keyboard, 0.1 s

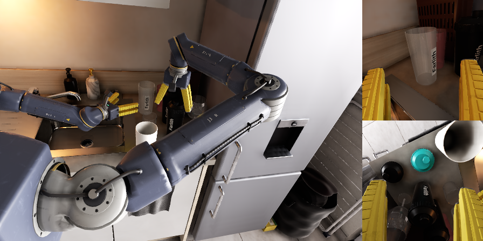R 33 497 772, 0 100 0, -96 0 28, 102. L -187 622 958, 55 8 83, 83 0 -55, 106. Camera 754, 8 59 80, 99 -13 0

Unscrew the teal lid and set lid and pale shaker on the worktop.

esc
